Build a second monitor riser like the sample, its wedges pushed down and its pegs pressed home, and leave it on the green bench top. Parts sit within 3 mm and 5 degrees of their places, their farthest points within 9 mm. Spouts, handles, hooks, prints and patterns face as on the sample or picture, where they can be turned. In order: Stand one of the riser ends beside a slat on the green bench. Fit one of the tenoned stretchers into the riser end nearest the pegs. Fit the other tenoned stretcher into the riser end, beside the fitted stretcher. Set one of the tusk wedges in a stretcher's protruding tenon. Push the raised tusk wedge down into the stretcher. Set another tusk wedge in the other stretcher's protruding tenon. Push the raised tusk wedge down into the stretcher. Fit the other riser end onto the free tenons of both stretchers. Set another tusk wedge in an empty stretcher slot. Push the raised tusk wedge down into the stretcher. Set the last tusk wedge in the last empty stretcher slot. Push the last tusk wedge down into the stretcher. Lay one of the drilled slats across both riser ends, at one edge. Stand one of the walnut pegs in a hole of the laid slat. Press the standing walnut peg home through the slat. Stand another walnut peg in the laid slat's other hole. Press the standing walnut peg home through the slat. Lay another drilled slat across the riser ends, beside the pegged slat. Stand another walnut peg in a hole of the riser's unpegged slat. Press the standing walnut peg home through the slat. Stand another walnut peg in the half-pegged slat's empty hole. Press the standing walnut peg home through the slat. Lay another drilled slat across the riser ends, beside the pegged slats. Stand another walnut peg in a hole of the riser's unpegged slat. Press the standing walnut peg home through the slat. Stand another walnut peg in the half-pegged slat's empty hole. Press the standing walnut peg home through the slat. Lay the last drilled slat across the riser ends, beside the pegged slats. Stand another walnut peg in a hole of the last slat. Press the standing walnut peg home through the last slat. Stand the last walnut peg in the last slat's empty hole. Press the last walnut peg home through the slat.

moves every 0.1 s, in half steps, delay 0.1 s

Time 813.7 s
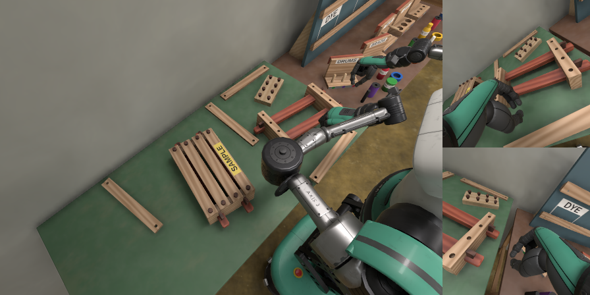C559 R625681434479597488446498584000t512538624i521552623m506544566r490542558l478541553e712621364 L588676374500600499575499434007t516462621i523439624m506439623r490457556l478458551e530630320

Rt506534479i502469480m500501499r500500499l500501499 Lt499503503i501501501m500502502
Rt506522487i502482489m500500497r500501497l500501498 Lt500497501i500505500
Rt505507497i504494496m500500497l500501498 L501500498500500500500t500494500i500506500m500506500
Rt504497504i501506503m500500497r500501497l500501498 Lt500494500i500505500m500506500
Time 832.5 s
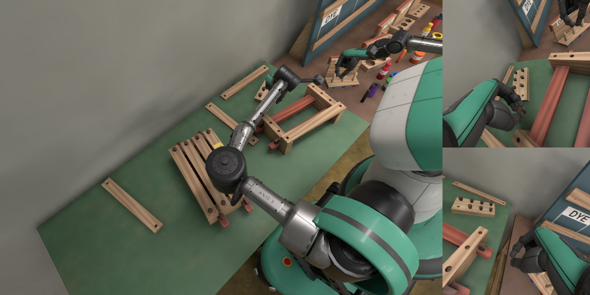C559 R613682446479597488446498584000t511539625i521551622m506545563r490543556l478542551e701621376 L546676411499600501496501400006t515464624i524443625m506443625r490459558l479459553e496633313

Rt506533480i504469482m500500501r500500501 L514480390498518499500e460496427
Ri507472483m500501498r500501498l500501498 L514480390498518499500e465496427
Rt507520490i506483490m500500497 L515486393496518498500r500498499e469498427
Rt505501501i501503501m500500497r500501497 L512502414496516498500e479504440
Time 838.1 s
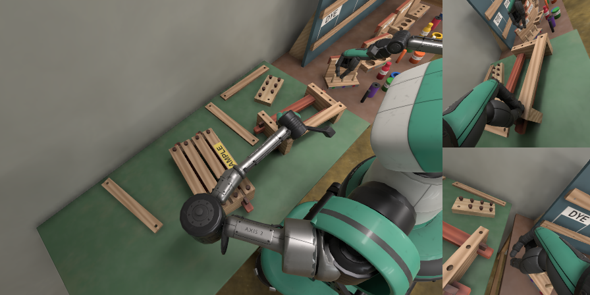C559 R614681446479597488446498584000t512540625i522550622m506544566r490542558l478541553e700621376 L552682372500600501474501403000t515457623i524453625m506454623r490459559l479459554e484638288

Rt505527485i505473483m500501499r500500499l500501499 Lt502482492m499506497
Rt508517491i504493495m500499502 Lt503481492i496509496
Rt500489506i500522510m499498519r500500501 Lt503480491i496509496m500506497
Rt500457510i503556513m498519549r500499503l501500502 Lt503479490i496510495m501507496
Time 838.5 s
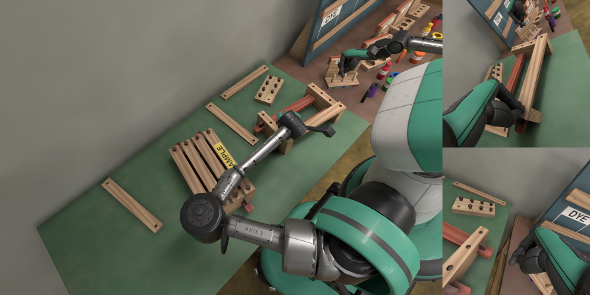C559 R614681446479597488446498584000t509555617i521532614m506545566r490542558l478541553e700621376 L552682372500600500474500403000t514457623i523454624m504454623r490459559l479459554e484638288

Rt501442505i503563509m498554556r500497504l501499504 Lt504478490i497511495
Rt501453500i507554500m500556539r500499506l500499504 Lt504477490i497512495m499508496
Rt502468496i504527496m502539512l500500503 Lt503475488i500511494m499506497r499499499l500500499
Rt502484497i502511498m502518500l500500502 Lt502480491i500509496m498502499
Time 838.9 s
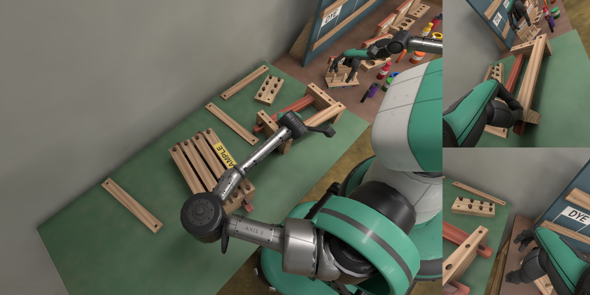C559 R614681446479597488446498584072t509504625i523595625m504586625r490539563l479540556e701621376 L552683372500600500474500403000t515459624i520452625m506456621r490459559l479459554e485639289

Rt504491498m501511499 Lt501485493i498505497m499501500
Rt504498499r500500501 Lt501486493i496506497r500500501l500500501
Rm500503500l500499501 Lt501484492i497509496m500500501
Ri499500500 L497516501t501483492i496511495m500501500
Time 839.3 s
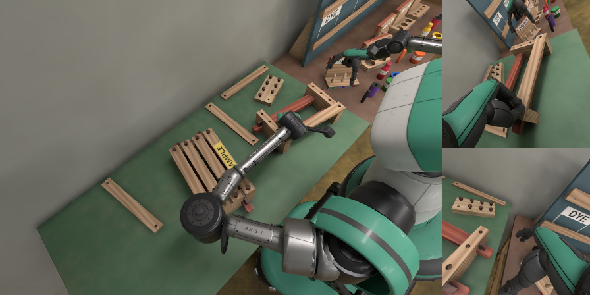C559 R614681446479597488446498584096t513488623i525606623m506606625r490540566l479540558e700621376 L552683372500600500474500403000t516455622i524451625m504457620r490458559l478459553e485639288

R497500501t501506502i499493501m500497500l500499501 Lt501482491m500502500
R478496499501494498500t500514502i499487501m500492500 L497502501t502481491i496512495r500500499
R452492498503488497500t500518502i499483501m500488500 L497486501t502480491m500503500l501500499e498486499
R425488497504482495500t501514500i499484501m500487500 L497468503t503479491i495512495m501504499e498478499
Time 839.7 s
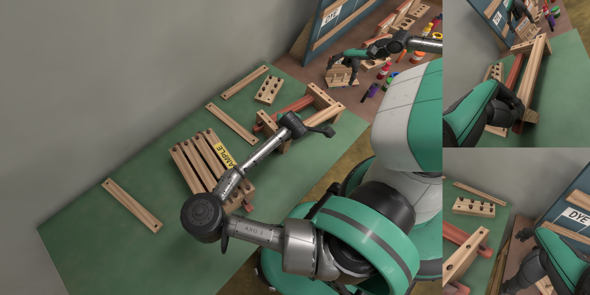C559 R612681445479597488444498583093t514493624i524599624m506603625r490540566l478539559e700622377 L552683372500600500474500403000t515454622i525452625m504457620r490458560l478459554e485639288

R407484493507476494500t501511500i500485501m500488500 L497456501t503482491i495508495m501505497e499476502
R397486489507472494500t501511500i500486501m500488500 L501454498m501505497e499478502
R395492490507472494500t500513500i500488500m500488500 L501458498t503484491i494509495m500506496r500499499e500480504
R394498492510472493500t500511500i500488500m500488500 L500472500t502484491m499504498
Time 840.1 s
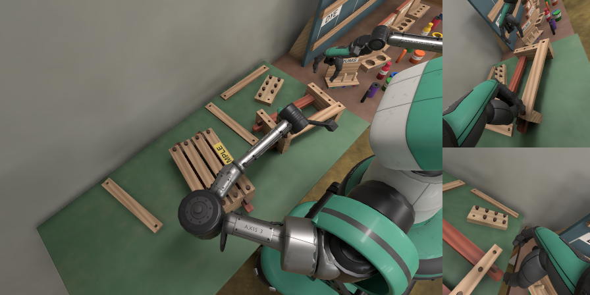C559 R596678445484598489433497574062t515509624i524582625m506589625r490540566l478539559e692626391 L552676372500600500474500403000t517447619i526454624m505458620r490458559l479459553e484634289

R395504490510472493500t500509500i500494500m500488500 Lt502483490i495511494m499504498l500500499
R395508490507474494500t500509500i500494500m500488500 Lt505482489i497514493
R397516491507474494500t500501500m500499500 L500500500t505482489i499513494m499502500r500500498l500499499
R399524490507472494500t501513497i499490498m500495498r500500498l501500499 Lt503490494i501508497m499499503r500499498l500499498
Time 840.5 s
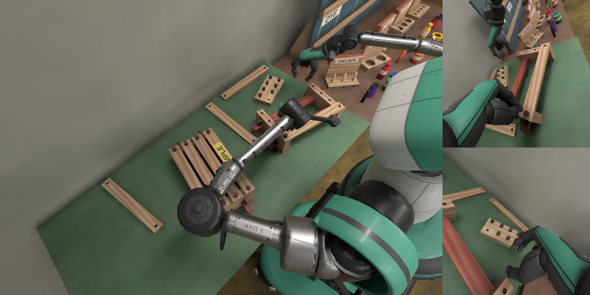C559 R571679443493599492417498556032t515523624i524569626m506572625r490540566l478539559e675633407 L552672372500600500474500403000t513447619i521453624m505461618r490458558l478459552e484632289

R399528490509474495500t500502500i500499500m500496500r500500499l501500500e410520539 Lt501499499i500503500m499495504r500499498
R401534491509474495500t501508498i500496499m500495499e407520531 Lt499507502i501499501m499491505r500499498l500499498
R405536492508474497500t499496501i501504501m500501501r500500501l500500501 Lt499511503i500497501m500490504
R418536492506478496500t500499500i500501500m500500501 Lr500501501l501501501
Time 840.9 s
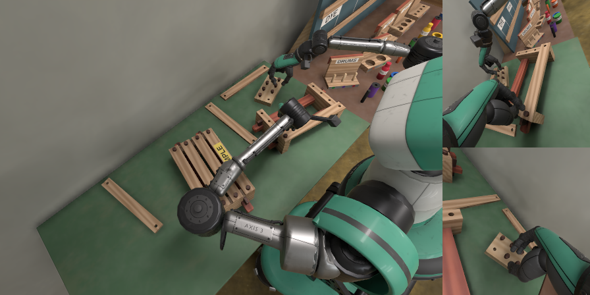C559 R548684441498600497407500538021t515530624i523564625m506567625r490540565l479539559e655639416 L552672372500600500474500403000t515446619i525452625m505460620r490457556l478458550e484632289

R437528494503484497500t501509498i499496499m500495499r500500499l500500499 Lt498510503i500499500r500501503l501502503
R464518497503490499500t500499501i500501500m500498500r500500501l500500501 Lt497510503i501499501r500501504l501502504
Rr500500501l500500501 Lt497511503m499492505
Rr500500501l500500501 Lt496511503i501498501r500501502
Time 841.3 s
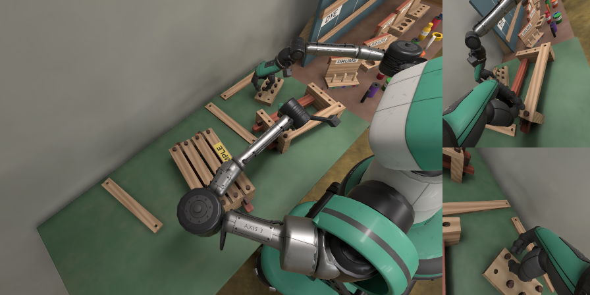C559 R534691440501600500403502525014t516534623i523562625m506564624r490540565l479539559e640643418 L551672372500600499474500403000t516447618i526451625m505459619r490458558l479460553e484632289

Ll500500501
Lt496510503i501498501m499491506
Li502498501
Lt495510502
L498500499t495510502i502497501
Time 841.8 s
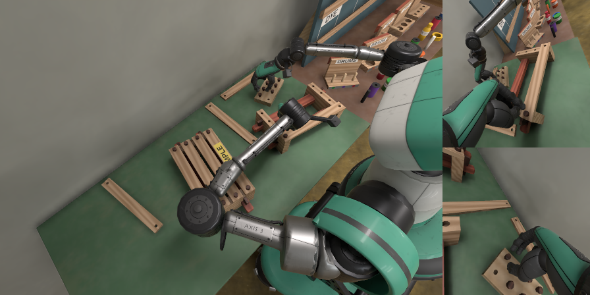C559 R534691440501600500403501525023t515528625i524566625m506566625r490540567l479539560e641643418 L552672372500600500474500403000t516449618i527451625m505460619r490459560l478460554e484632289

Lt495510502
L500500500
hold
hold
R496512500 Lm499492505
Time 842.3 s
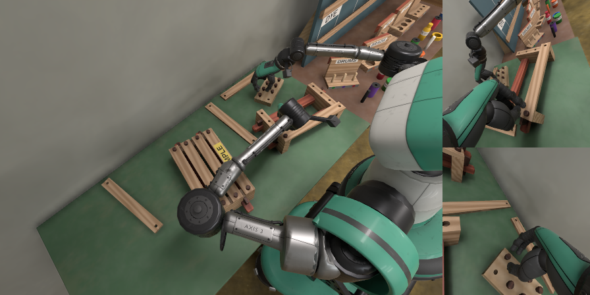C559 R535691440501600500403501525023t515528625i524566625m506566625r490540567l479539560e641643418 L551672372500600500474500403000t516452617i528448626m505459621r490459560l478460554e484632289

R488526501500502500500 Li499501500
R489534500
R494530499t500504500i500498500m500498500 Li499501500
R498520499t500507500i500496500m500496500 Li498501499
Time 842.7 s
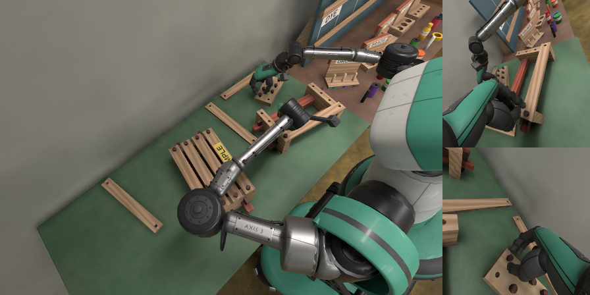C559 R533696440501600500403501526023t515528625i524566625m506566625r490540567l479539560e639645418 L551672372500600500474500403000t515454618i528449626m504454624r490459560l478460554e484632289

R500510500i500495500m500496500 Lm499498500
R502504501t500506500i500495500m500496500 Li498501500
Rt500505500i500495500m500496500
R500500500t500505500i500495500m500495500
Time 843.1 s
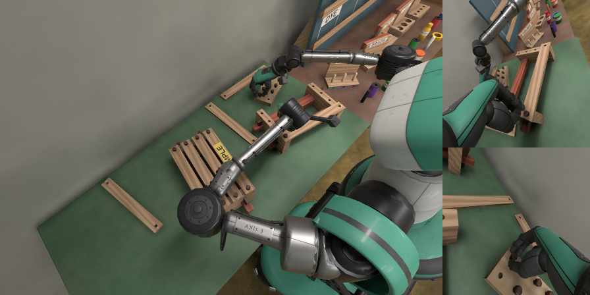C559 R533699440501600500403501526012t515535625i524561625m506562625r490540567l479539560e638646417 L551672372500600500474500403000t512458619i525452625m503451625r490459560l478460554e484632289

Rt500500499i499500500m500498500 Lt498509502i500498501m501498501r500501506l500501505
Rt500506498i499499499m500499499r500500499l500500499
Rt501510496i499497498m500498498r500500497l501500498
R500494500l501500497 Lt500504501m501500500
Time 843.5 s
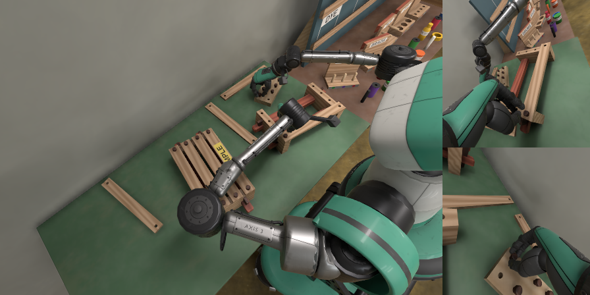C559 R533699440501600500403501526009t515535625i523559626m506560625r490540566l478539560e638646417 L551672372500600500474500403000t511464621i525450626m504449626r490460564l478461558e484632289

R500472500r500500497 Lt501502501i500499500
R505448498500498500500t500507498i499495499m500497499r500500497l501500497 Lt502505501m501500499
R530442487500490500500m500496499r500500497 Lt503489497i498506497m500506496r500500499l501500499
R557448475500480500500r500500497l501500498e560470498 Lt505474490i496511494m499513492r500500497l501500497
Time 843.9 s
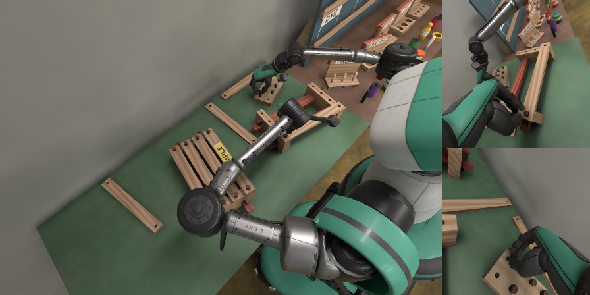C559 R533693440501600500403501525007t515538624i524560625m506560625r490540563l479539557e639644418 L551672372500600499474500403002t511468622i523453625m505449625r490460566l478461559e484632289

R581458466500472500500t501508497r500500497l500500498e578472491 Lt506464483i495514492m499517489
R595466459500466500500t501510497i499495498m500496498l500500498 Lt505472486i497511493m498512492r500500497l501500497
R601470455498464499500t502511497r500501497l500500498 Lt505480491i500507496m497509495r500500497l501499498
R601472455498464499500i499494498m500495498l500501498 Lt503489495i500502498m497505497l501499498
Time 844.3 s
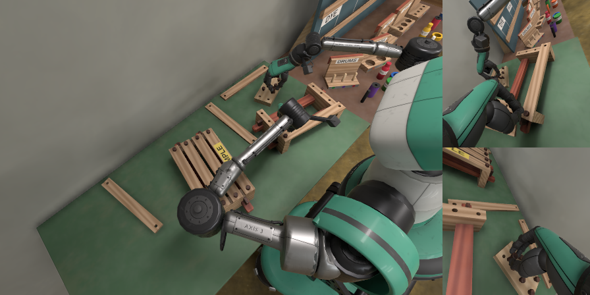C559 R549684433500600501400500507007t515537624i524559625m506560625r490540559l479539554e655639416 L551672372500600500474500403000t513460620i522457623m507453623r491460563l479461556e484632289

R601472455499462497500 Lt502498499i500498501m498501500r500500497l500500498
R601470455499462497500 Lt501507502i500494503m498497502r499500497l500500498
R601470455498464499500r499501499l500501499 Lt501508502m501497502l500500498
R601470455498464499500 Lr499499499l500499499
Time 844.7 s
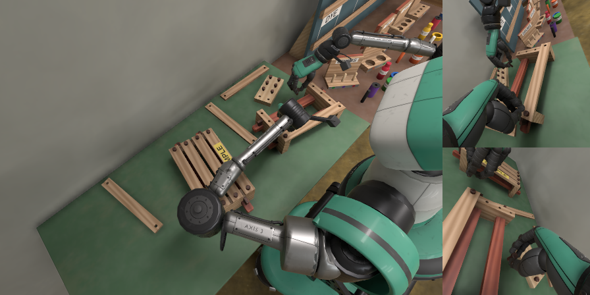C559 R570677424500600502402501479007t515538624i524559625m506560625r490541557l479540552e674633408 L551672372500600499474500403000t514461620i524453624m504452624r491460559l479460554e484632289

R600470457498464499500 Lt501489496i498506497m500506497r500498500l500499500
R598472456496464498500r500502499l500501499 Lt504473488i496514493m499514492
R598476456496464498500e554480439 Lt505467483i495516491m499516489r500498499
R592484460499466497500 Lt504475487i498514492m498512492r500499498l500499498
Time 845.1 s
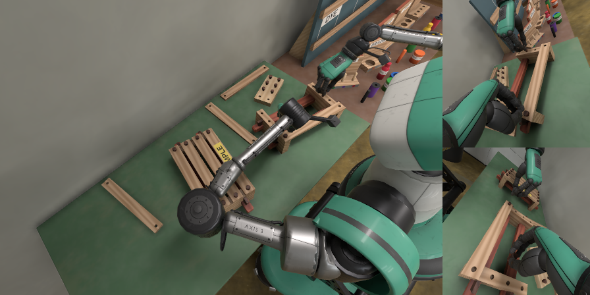C559 R592671414499600502411500455007t515538624i524559625m506560625r490542556l478541551e689626395 L551672372500600500474500403000t514459620i521453624m505454623r490459559l479459553e484632289

R562512473498476499500 Lt503483492i502511495m498507495r500499497
R530536487 Lt501492496i501506497m498503498
R509532495499496497500 Lt500500499i502502500m497499501r500499498l500499498
Lt499509502i502497501m498495502r499499498
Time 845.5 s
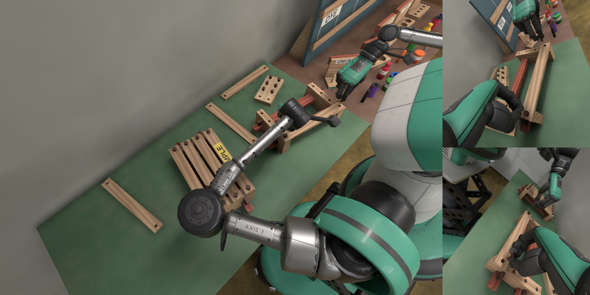C559 R606673408499600501420500440007t515538624i524559625m506560625r490543556l478542550e696624385 L552672372500600500474500403000t516458619i523452624m507454623r490457556l478458551e484632289

Lt499510502i501497501m500495502r499499500l500500499
Lt500507502r500501502l501501502
R502500501497500501500 Lt502489497i498506498m500506497r500502504l501502504
R503508503492500503500 Lt504472489i495514494m499514492r500501503
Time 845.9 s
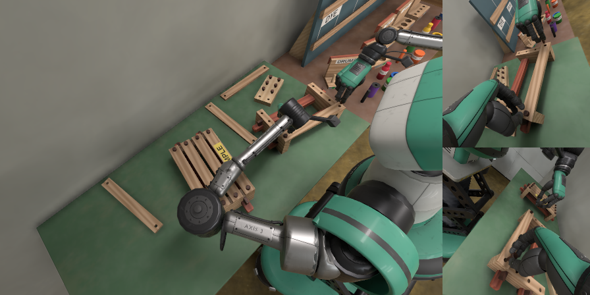C559 R606675408500600501420501439007t515538624i524559625m506560625r490543556l478542550e696624385 L551672372500600500474500403002t515467621i525449625m505449625r490457556l478458550e484632289

R503516503489500506500 Lt505467483i494517490m499517489r500500501l500500501
R501516503493500506500 Lt503476487i496514492m498511492r500499498l500499498
R502512501 Lt502485493i498510495m498507496
R500510500 Lt500493497i499506498m498502499r500499498l500499498
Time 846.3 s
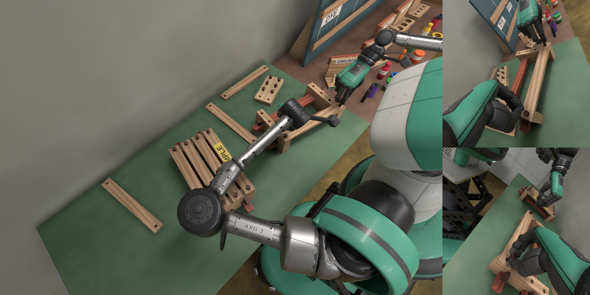C559 R606677408497600495421495439007t515538624i524559625m506560625r490543556l478542550e696624386 L551672372500600499474500403000t516457619i523452624m506455622r490458558l478459553e484632289

R500510500 Lt499501500i501502500m498498502r500499498l500499498
R499506502 Lt498510502i502498501m498495503r500499498
R498502504 Lt498511503i501497501m500495503r500500499l501500500
R499502502 Lt499508502r500501502l501501502
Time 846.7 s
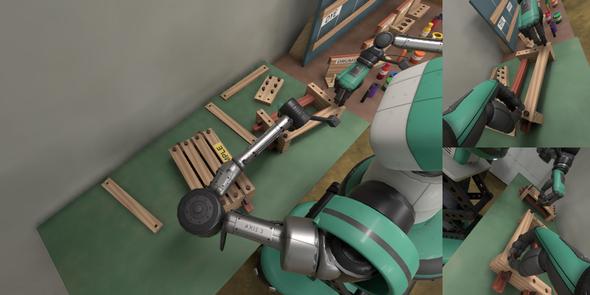C559 R606679409497600496421495439007t515538624i524559625m506560625r490543556l478542550e696624386 L551672372500600500474500403000t515459620i524451625m505453624r490457555l478458550e484632289

R500504500 Lt501489497i498506498m500505497r500502504l501502504
Lt504472488i495515493m499514491r500501503
R500502500 Lt505466483i494518490m499517488r500500501l500500501
Lt504476488i495512493m498512492r500499498l500499498
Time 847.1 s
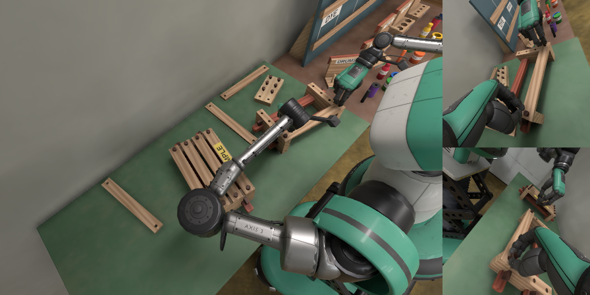C559 R606680409497600496421495439007t515538624i524559625m506560625r490543556l478542550e695624386 L551672372500600500474500403000t515461620i524452625m505453624r490458558l478459553e484632289

Lt501485493i496506497m497508496
Rt501508498i499496499m500496499 Lt500494496i499504498m497503498r500499498l500499498
Rt500503499i500498499m500499499 Lt499501500i501501500m497499501r499499498l500499498
R500498500t500499500i500501500m500501500 Lt498510502i501497501m497495502r499499498
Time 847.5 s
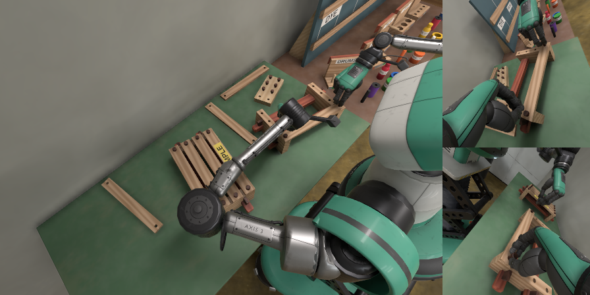C559 R606680409497600496421495439007t515538624i524559625m506560625r490543556l478542550e695624386 L551672372500600500474500403000t516457619i523452625m507454623r490457557l478458551e484632289

Rt500499500i500501500m500501500 Lt499511503i501496502m500495503r500500499l501500500
Rt500498500i500502500m500502500 Li501497501r500501502l501501502
Rt500498500i500502500m500503500 Lt501490497i498506498m500506497r500502504l501502504
Ri500502500 Lt504472488i495515493m499514491r500501503
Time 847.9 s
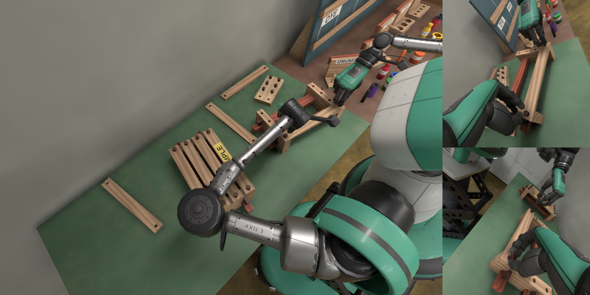C559 R606680409497600496421495439011t515535625i524561625m506561625r490543556l478542550e695624386 L551672372500600500474500403002t514466621i525448626m504449626r490457556l478458550e484632289

Rt500497500m500501500r500499501l500499501 Lt505466483i494518490m499517488r500500501l500500501
Ri499500500m500499500r500499502l500499503 Lt504476488i496513493m498512492r500499498l500499498
R499492497503500499500i500499500m500498500r500498506l501498506 Lt501485492i497508496m497508495
R499482497506500496500i500499500r500499504l500500504 Lt500493496i500505498m497503498r500499498l500499498
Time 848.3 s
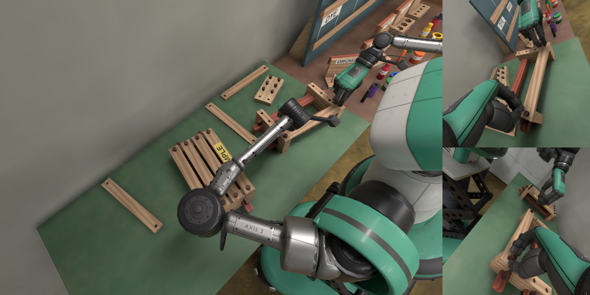C559 R606680409497600496421495439015t515533625i524563625m506563625r490542557l478541551e695624386 L551672372500600500474500403000t516457619i522453624m507454623r490458558l478459553e484632289

R497478497506500496500r500499507l500500502 Lt499501500i502502500m497499501r500499498l500499498
R497480497506500496500t500504500i500497500m500498500r500499505l501499504 Lt498510503i501496502m497495503r500499498
R498488499t500506500i500495500m500495500 Lt499511503m500495503r500500499l501500500
R498494499i500494500 Lr500501502l501501502
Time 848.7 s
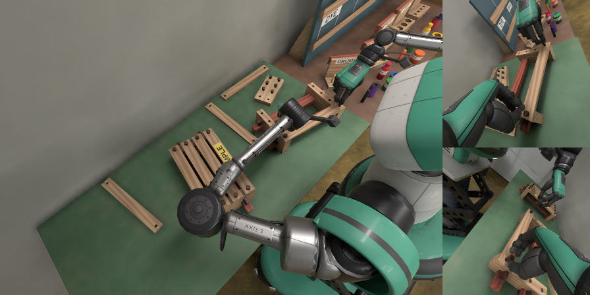C559 R605676409499600499420499439015t515532625i524562625m506562625r490541563l478540556e696624386 L551672372500600500474500403000t515458619i525452625m504453624r490457556l478458550e484632289

Rt500506500i500494500m500495500 Lt501489496i498506497m500506496r500502504l501502503
R500502500t500505500i500494500m500495500 Lt504472488i495515493m499514491r500501503
R500504500t500505500i500495500m500495500 Lt505466483i494517490m499517488r499500500l500500501
R500506500m500497500 Lt504476487i496512493m498512492r500499498l500499499
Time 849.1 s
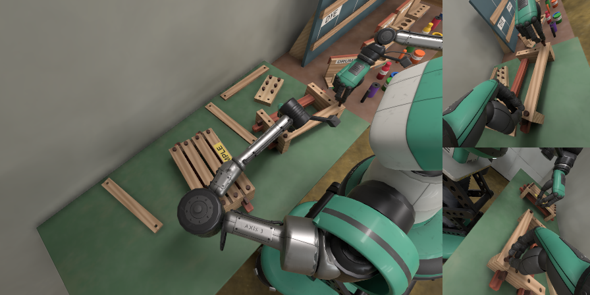C559 R605676409500600501420500439000t515540625i524554626m506555625r490540566l479539559e695624386 L551672372500600500474500403000t515458619i524454624m505453623r490458558l479460553e484632289

R500510500t501511496i498494498m500496498r500500499 Lt502485492i497507496m498508495l500499498
R500512500t503525489i496488495m499490494r500500497l500501498 Lt501493496i499504498m497503498r500499498
R501518498t505537479i494481491m498484490l500500497 Lt500502500i501501500m498500501r500499498l500499498
R501522498t505536479i495481490r500500497 Lt499511503i501497502m501495503r500499498l500499498
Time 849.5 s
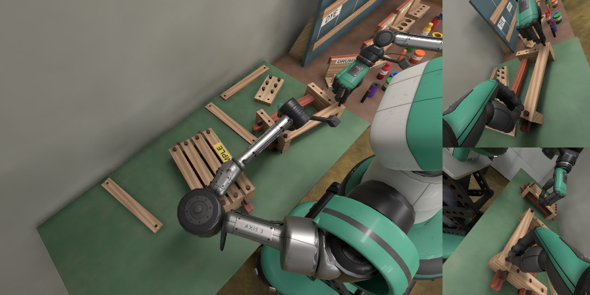C559 R605677409500600500421500439000t515543624i524551626m506552625r490540565l479539559e695624386 L551672372500600500474500403000t515456618i523452624m505454623r490457557l478459551e484632289

R500524500t504530484i496484492m499487493r500500497l501500498 Lt499511503i501497502m501495503r500500499l500499500
R500528500t503524488i496488494m499490495r500500497l501501498 Lt499509503m501496502r500501502l501501502
R500524500t503519491i498490495m500493496r500500497l501501498 Lt501490497i498507497m500505497r500502504l501502504
R500522500t503513495i499492497m501497499r500501498l500501498 Lt504473489i495515493m499514492r500501503
